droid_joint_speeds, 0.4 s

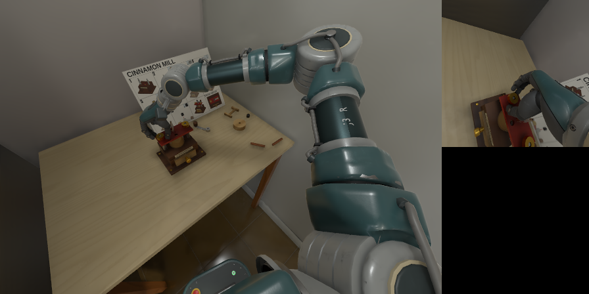R joints 107 34 -113 96 105 -39 -4, 567 7 145, 0 0 -100, 50 87 0, 35, tips 15 22 125, 23 72 125, 6 72 126, -10 40 66, -21 39 59. Torso joints 677. Base. Camera 124 -34 553, 59 -25 -77, -40 -92 0

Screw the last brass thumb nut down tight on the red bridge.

[-0.50, -0.11, 0.66, -0.55, 0.56, -0.84, -1.69, 0.64, 0.000, 0.000, 0.000, 0.000, 0.000, 0.000, 0.000, 0.000, 0.000, 0.000, 0.000, 0.000, 0.000, 0.000, 0.000, -0.001, 0.000, 0.000, 0.000]
